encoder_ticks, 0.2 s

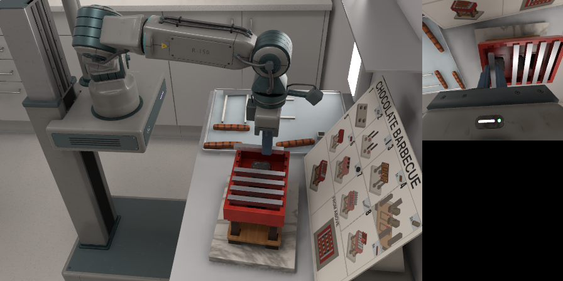R joints -107 -53 -109 76 -49 84 -1, 534 -346 1056, 0 1 -100, -8 -100 -1, 11. Torso joints 523. Base. Camera 521 -1031 1637, -12 76 -63, 99 12 -5
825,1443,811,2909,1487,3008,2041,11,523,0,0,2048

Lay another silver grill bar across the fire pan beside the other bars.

814,1420,798,2855,1471,3020,2008,0,523,0,0,2048
